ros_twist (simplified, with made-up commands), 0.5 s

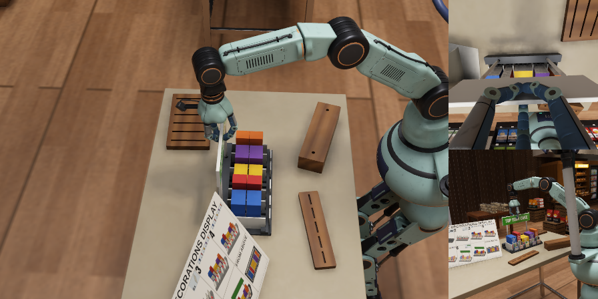R 579 174 249, -7 0 -100, -52 -85 4, 4, tips 0 -7 146, 6 2 145, -14 8 147. Base. Camera 462 1214 1389, 7 -65 -75, -100 -7 -2

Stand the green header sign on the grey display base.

twist: {linear: {x: 0.000, y: 0.000, z: -0.016}, angular: {x: 0.00, y: 0.00, z: 0.00}}
gripper: {position: 0.000}
thumb: {thumb_x: 0.000, thumb_y: 0.000, thumb_z: 0.000}
index: {index_x: 0.000, index_y: 0.000, index_z: 0.000}
middle: {middle_x: 0.000, middle_y: 0.000, middle_z: 0.000}
cmd_vel: {linear: {x: 0.000, y: 0.000}, angular: {z: 0.000}}
